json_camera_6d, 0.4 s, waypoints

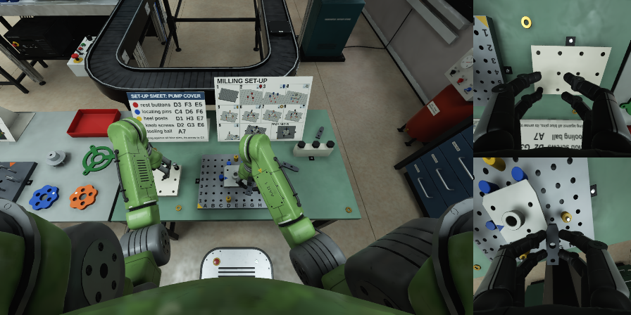R 55 101 755, 1 50 87, 97 22 -14, 16, tips 18 -15 146, 18 17 146, -18 17 146, -18 -16 146. L -304 58 762, 0 50 87, -100 0 -1, 34, tips 18 25 147, 18 -25 147, -18 -25 147, -18 25 147. Base. Head 0 60. Camera 809, 0 -50 -87
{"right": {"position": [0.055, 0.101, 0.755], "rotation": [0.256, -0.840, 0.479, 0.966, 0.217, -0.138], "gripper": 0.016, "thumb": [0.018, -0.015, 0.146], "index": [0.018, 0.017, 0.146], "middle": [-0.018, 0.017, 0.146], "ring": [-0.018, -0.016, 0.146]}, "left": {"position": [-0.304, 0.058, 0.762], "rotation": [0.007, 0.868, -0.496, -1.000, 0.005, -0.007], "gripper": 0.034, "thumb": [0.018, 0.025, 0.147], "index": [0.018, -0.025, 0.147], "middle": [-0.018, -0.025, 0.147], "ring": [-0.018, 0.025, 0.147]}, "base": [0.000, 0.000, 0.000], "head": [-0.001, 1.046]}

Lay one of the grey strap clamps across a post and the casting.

{"right": {"position": [-0.030, 0.106, 0.750], "rotation": [0.004, -0.867, 0.498, 1.000, 0.002, -0.005], "gripper": 0.001, "thumb": [0.018, -0.002, 0.141], "index": [0.018, -0.002, 0.138], "middle": [-0.018, -0.002, 0.138], "ring": [-0.018, 0.003, 0.138]}, "left": {"position": [-0.305, 0.058, 0.762], "rotation": [0.007, 0.868, -0.496, -1.000, 0.005, -0.006], "gripper": 0.034, "thumb": [0.018, 0.026, 0.146], "index": [0.018, -0.025, 0.147], "middle": [-0.018, -0.025, 0.147], "ring": [-0.018, 0.024, 0.147]}, "base": [0.000, 0.000, 0.000], "head": [-0.001, 1.045]}
